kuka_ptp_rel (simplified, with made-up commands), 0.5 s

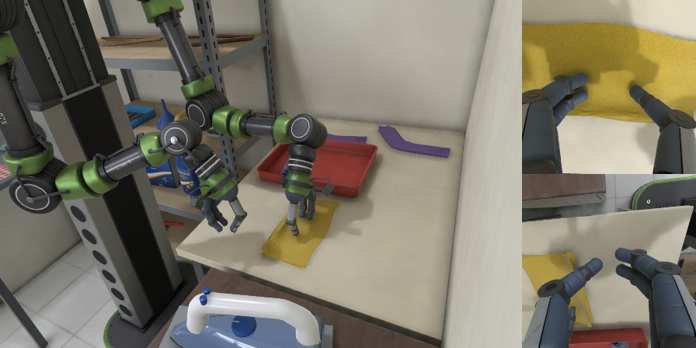R joints -30 -12 122 -19 -74 -151, 406 -72 63, 0 1 -100, -100 0 0, 15, tips 0 -17 146, 12 16 146, -12 16 147. L joints -10 12 84 40 -88 101, 533 68 -2, 0 -1 -100, 0 -100 1, 52, tips 0 35 146, 12 -34 146, -12 -34 146. Torso joints 661. Base. Camera 828 -572 592, -45 72 -53, 88 47 -11

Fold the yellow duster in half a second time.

R: PTP_REL {A1 0.07, A2 0.11, A3 -0.10, A4 0.07, A5 -0.03, A6 -0.08}
R: GRIP(15.6)
L: PTP_REL {A1 0.05, A2 0.13, A3 -0.50, A4 0.02, A5 0.23, A6 -0.25}
L: GRIP(37.0)
L: SET_thumb({thumb_x 0.0, thumb_y -8.4, thumb_z 0.1})
L: SET_index({index_x 0.0, index_y 7.4, index_z -0.2})
L: SET_middle({middle_x 0.0, middle_y 6.1, middle_z -0.1})
